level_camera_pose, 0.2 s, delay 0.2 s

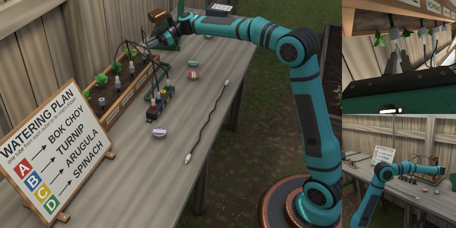R -116 775 1426, -88 31 -36, 38 0 -93, 13. Camera 1778, 0 64 77, 100 0 0
R471694606412531464538500407013

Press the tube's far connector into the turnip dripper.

R471699606412531464538500408000
